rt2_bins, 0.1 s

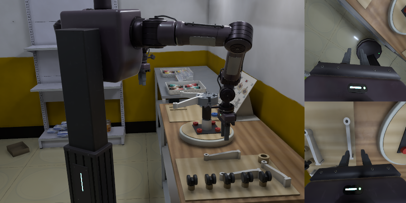R 339 -441 115, 0 0 -100, 84 55 0, 35. L 519 103 279, 0 0 -100, -44 -90 0, 25. Base. Camera -927 -746 693, 84 46 -30, 47 -88 -3

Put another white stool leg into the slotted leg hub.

0 125 122 119 128 128 128 173 128 128 128 128 128 128 198 128 128 128
